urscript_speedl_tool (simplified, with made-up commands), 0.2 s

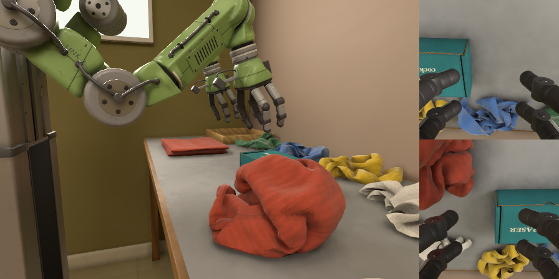R 129 51 588, 32 94 12, -35 0 94, 60, tips 19 -38 147, 18 37 147, -18 37 147, -18 -38 147. L 61 51 859, 32 94 13, -35 -1 94, 59, tips 18 38 146, 18 -37 147, -18 -37 147, -18 37 147. Base. Camera 241, 0 16 99, 100 0 0

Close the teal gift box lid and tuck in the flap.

right: speedl(in_tool([0.000, 0.000, 0.000, 0.00, 0.00, 0.00]), a=5)
right: rq_move(133)
right: set_thumb([0.000, 0.000, 0.000])
right: set_index([0.000, 0.000, 0.000])
right: set_middle([0.000, 0.000, 0.000])
right: set_ring([0.000, 0.000, 0.000])
left: speedl(in_tool([0.003, 0.003, -0.005, 0.00, 0.00, 0.00]), a=5)
left: rq_move(134)
left: set_thumb([0.000, 0.000, 0.000])
left: set_index([0.000, 0.000, 0.000])
left: set_middle([0.000, 0.000, 0.000])
left: set_ring([0.000, 0.000, 0.000])
set_base([0.000, 0.000, 0.00])
